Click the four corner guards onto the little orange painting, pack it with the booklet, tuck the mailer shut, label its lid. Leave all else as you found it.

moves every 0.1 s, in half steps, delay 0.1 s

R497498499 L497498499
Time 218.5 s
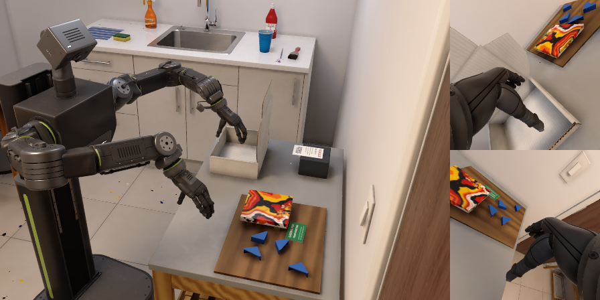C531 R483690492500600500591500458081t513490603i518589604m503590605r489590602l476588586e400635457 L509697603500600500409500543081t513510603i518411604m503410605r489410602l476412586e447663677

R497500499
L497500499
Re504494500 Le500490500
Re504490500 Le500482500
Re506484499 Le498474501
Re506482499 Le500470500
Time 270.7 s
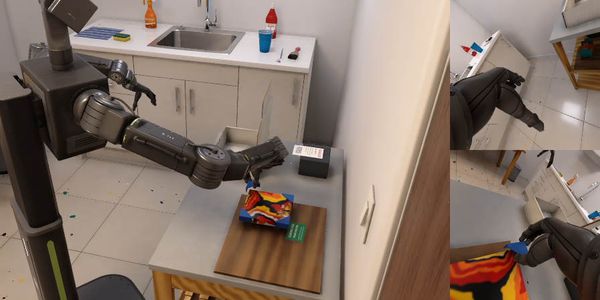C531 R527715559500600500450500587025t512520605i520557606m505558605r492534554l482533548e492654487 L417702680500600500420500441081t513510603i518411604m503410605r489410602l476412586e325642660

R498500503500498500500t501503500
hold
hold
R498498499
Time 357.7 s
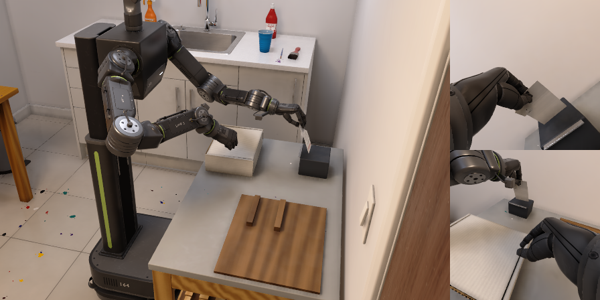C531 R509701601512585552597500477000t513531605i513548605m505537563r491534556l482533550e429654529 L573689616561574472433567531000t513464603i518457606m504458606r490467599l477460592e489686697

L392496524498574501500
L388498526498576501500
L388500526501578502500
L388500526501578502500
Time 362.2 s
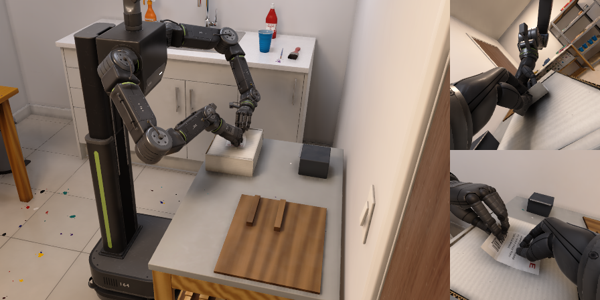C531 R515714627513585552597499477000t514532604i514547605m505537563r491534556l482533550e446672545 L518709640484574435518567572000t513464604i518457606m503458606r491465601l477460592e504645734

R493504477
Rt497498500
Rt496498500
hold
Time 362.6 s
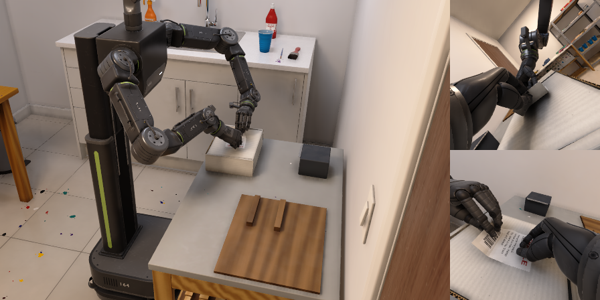C531 R514714624513585552597499477000t514532604i514547605m505537563r491534556l482533550e444672543 L518709640484574435518567572000t513464604i518457606m503458606r491465601l477460592e504645734

Ri499502501
Lr500503498
Rt496498501
Lt501482492i498513494m501509495r500501499
Rt496497501i499503501 Lt501500500i500501500m500501500r501499500
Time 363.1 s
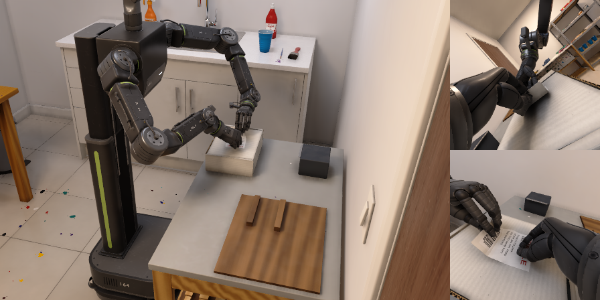C531 R514714624513585552597499477000t513532604i514547606m505537563r491534556l482533550e444671543 L518709640484574435518567572000t514464604i519457606m502458605r490466600l477460592e504645734

Ri499503500 Lt500501500i499499500m500499500l500499500
Lt499501500i496498500m501498500r500497501l500498500
Ri499504500 Lt499502500i498498500m500498500r500497501l500497500
Lt499503500i500498500m500497500r500497500l500496500
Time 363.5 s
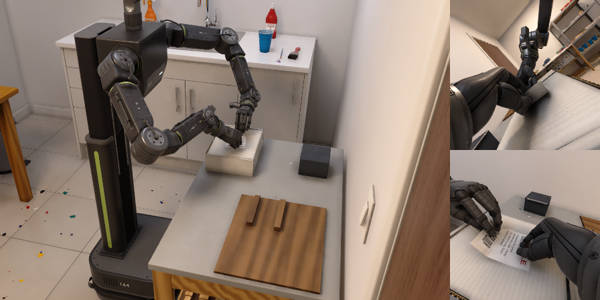C531 R514714624513585552597500477000t513532605i513548605m505537563r491534556l482533550e444671543 L518709641484574435517567572000t515466604i518455606m502456606r491463601l477458592e504645734

Rt495496500 Lt498509500i499492499m500490500r500491500l499489501
Lt498511500i500494499m501492499r499487502l499491500
Ri499502501 Lt497512501m501495500r499489501l500494500
Rt496499500 Lt497510501i500499500m501500500r499492501l501496499
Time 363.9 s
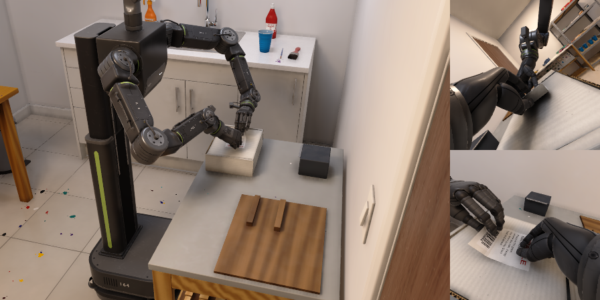C531 R514714624513585552597500477000t513531604i513548605m505537563r491534556l482533550e444671543 L518709641484574435517567572014t514474604i518448605m503448605r490452602l476449592e504645734

Rt499504499i500497499m500500498r500500498l500500499
Rt500504499m500500497l500500498
Rr500500497 Lt498501500
Rm500500497l500500498 L500498506t499500500
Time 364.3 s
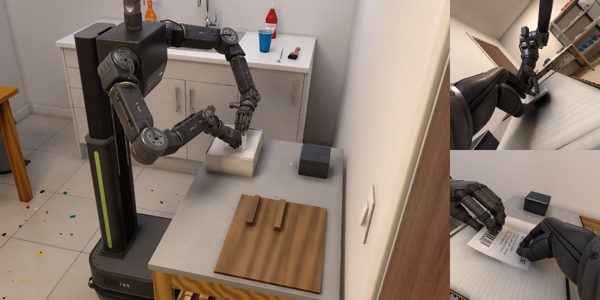C531 R514714624513585552597500477000t514533604i514545604m505537560r491533554l482533548e444671543 L518709640484574435517567572018t512479604i518449605m503449606r490448602l477446591e504645734

Rr500501498l500500498 L503500516t499498501
Rm500500498 L505500528t500498501
Rr500501499 L506498532t501495500
L506490532
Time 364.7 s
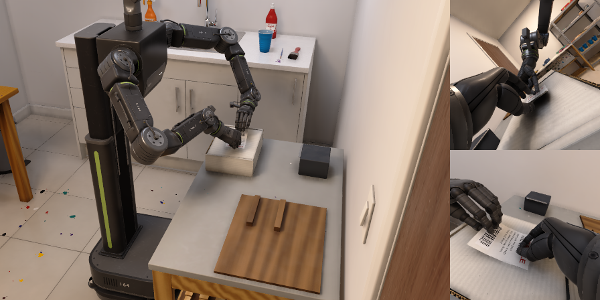C531 R514714624513585552597500477000t514533604i514545604m506537558r492534552l482533547e444671543 L519709644484574435517567572016t511477605i518449605m503449606r490448602l477446591e503645736

Rr500500499 L505478522t501496499e499476511
L499464504e501472508
L493464477t501499500e508474493
L487472447e513490477
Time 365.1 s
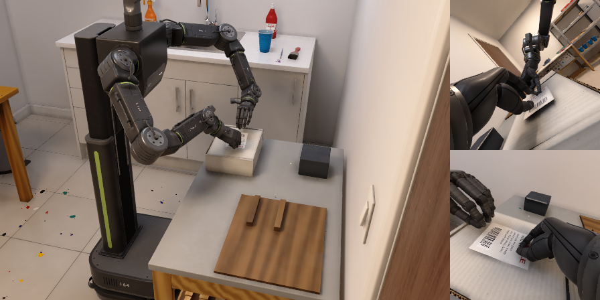C531 R514714624513585552597500477000t514533604i514545604m506537558r492534551l482533546e444671543 L519705645485574435517567572012t512473604i518449605m503449606r490448602l477446591e503641738

L481490428
L480504420
L481516428
L485526448
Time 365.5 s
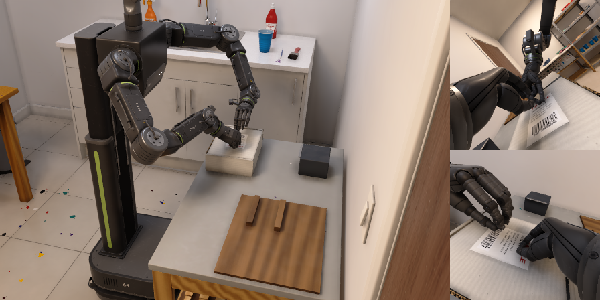C531 R514714624513585552597500477000t514533604i514545604m506537558r492534551l482533546e444671543 L517705634484574435517567572012t513473604i518449605m503449606r490448602l477446591e506643731

L491532467
R500502500 L494536481
L496532489
L496526495
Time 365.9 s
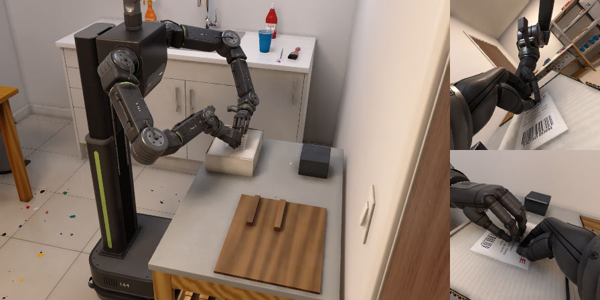C531 R514714624513585552597500477000t514533604i514545604m506537558r492534551l482533546e444671543 L516709629484574435517567572012t513473604i518449605m503449606r490448602l477446591e506646727

L497518499
hold
hold
hold
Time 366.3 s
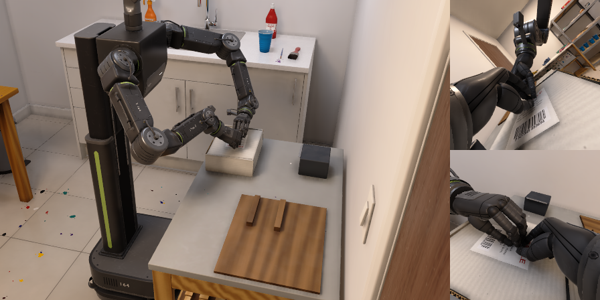C531 R514714624513585552597500477000t514533604i514545604m506537558r492534551l482533546e444671543 L515712629484574435517567572010t513471604i518449605m503449606r490448602l477446591e506649726

hold
R499502498 L499502504
R499502496 L501500510t500503501
R497502490 L505500522
R496502487 L506500532t499504501
R496502482 L508500537t499505501
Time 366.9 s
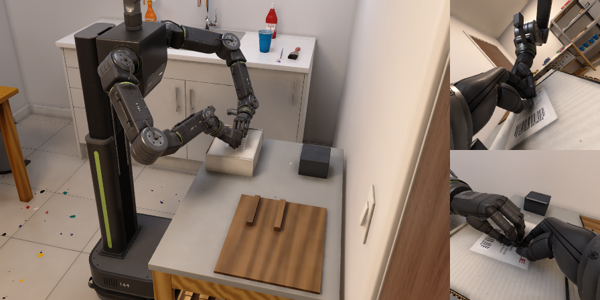C531 R514714623513585552597500477000t515533604i514545604m506537558r492534551l482533546e443671542 L516712631484574435517567572009t513470604i518449605m503449606r490448602l477446591e506649728

R496502482 L507500542t499506501
R496502480 L509500541t499506501
R494502481 L510500543t499506501
R494498481 L509498541
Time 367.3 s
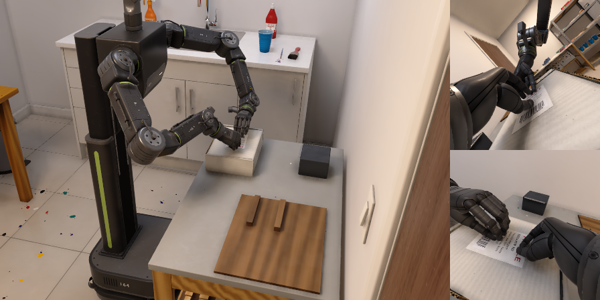C531 R513714620513585552597500477000t515533604i514545604m506537558r492534551l482533546e442670541 L517712637484574435517567572011t513472604i518449605m503449606r490448602l477446591e504647732

R494494481 L509494541t499506501
R494478483e497478484 L507480535
R494460481e500468481 L506462532t500508501i500497500m500497500r500497500l500497500
R491440471t499496501i499505501m500500501r500500501l501500501 L504438532t500511500i500491500m500491500r500492500l500492500
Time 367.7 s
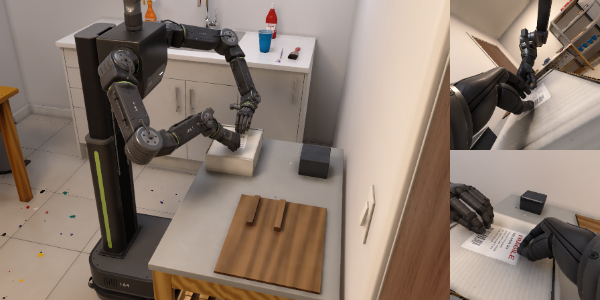C531 R513713618513585552597500477000t514534604i514545604m506537558r492534551l482533546e440669539 L519711643484574435517567572014t512475605i518449605m503449606r490448602l477446591e503646735

R486426458t499486501i499514501m500499503r500500502 L506422538t501511500i500486500m500486500r500490500l500489500
R483416440t499480501i499519501r500500504l501499502 L507408546t501507499r500489500l500490500
R482414430t500483500m500499503l500499502 L508404550
R483428436i500509500m500500502r500500502 L508418546l500496500
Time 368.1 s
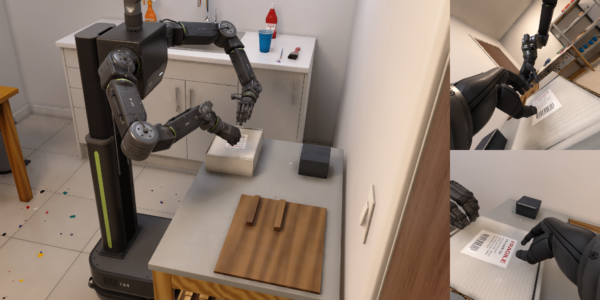C531 R511701610513585551597500476015t512520605i513560605m506536560r492534554l483533548e436658532 L521698650485574435517567572039t513487605i518435605m503435606r490437602l477435591e500635744

R486446450r500500501l500500501 L505438536e476476535
R490468470t500498500i500501500 L502462520
Rl500500501
hold
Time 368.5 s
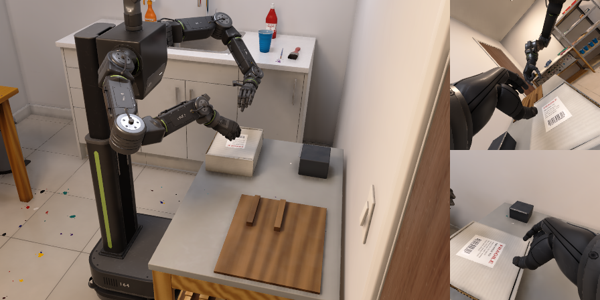C531 R509693603513585551597499476025t513514604i513566605m506536562r492534555l482532549e431652528 L522689655484574435517567572040t513487604i518434605m503434606r490434602l477432591e497632748

hold
L498498501
R498498501
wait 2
L499500498
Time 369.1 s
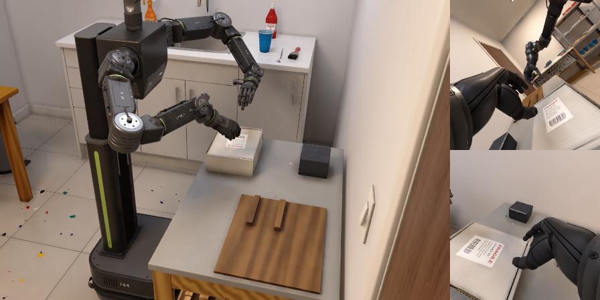C531 R509692602513585552597500477025t513513604i513566605m506536562r492534555l482532550e431652528 L522688656484574435517567572040t513487604i518434605m503434606r490434602l477432591e497632749

hold
hold
hold
hold
hold
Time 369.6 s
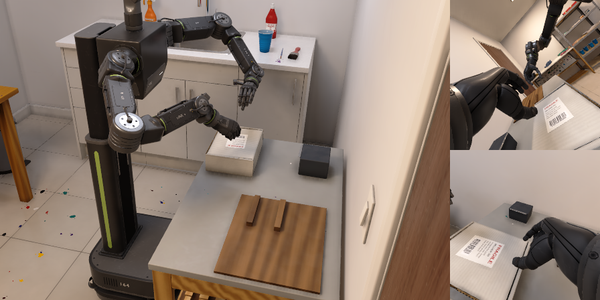C531 R509692602513585552597500477025t513513604i513566605m506536562r492534555l482532550e431652528 L522688655484574435517567572040t513487604i518434605m503434606r490434602l477432591e497632748

hold
hold
hold
hold
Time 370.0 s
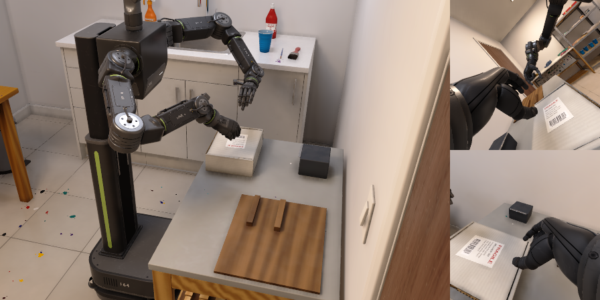C531 R509692602513585552597500477025t513513604i513566605m506536562r492534555l482532550e431652528 L522688655484574435517567572040t513487604i518434605m503434606r490434602l477432591e497632748

hold
hold
hold
hold
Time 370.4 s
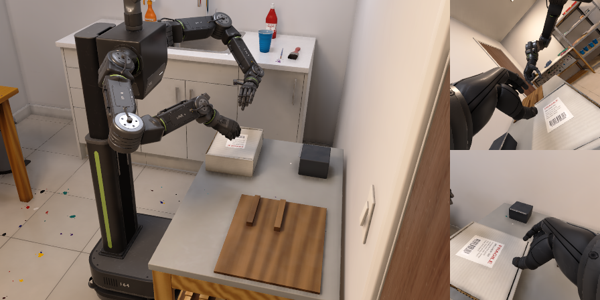C531 R509692602513585552597500477025t513513604i513566605m506536562r492534555l482532550e431652528 L522688655484574435517567572040t513487604i518434605m503434606r490434602l477432591e497632748

done
